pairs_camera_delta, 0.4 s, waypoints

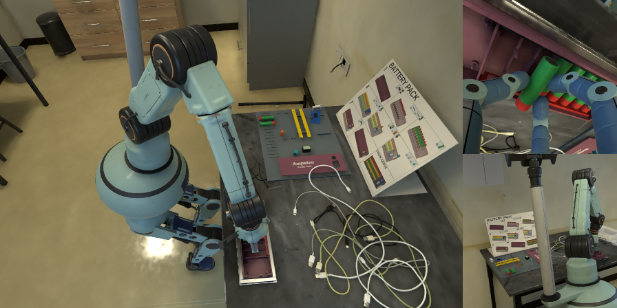R 67 243 864, 13 49 86, -9 -86 50, 21, tips 0 -21 146, 13 9 144, -15 10 145. Base. Camera 880, -5 -64 -77

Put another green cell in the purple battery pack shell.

position x=-2 y=+7 z=+9 rotation rx=+0.1 ry=-2.5 rz=+2.7 grip=-15 thumb thumb_x=+0 thumb_y=+5 thumb_z=-2 index index_x=-2 index_y=-3 index_z=-1 middle middle_x=+2 middle_y=-2 middle_z=-1 | base forward=+0 left=+0 turn_left=+0.0
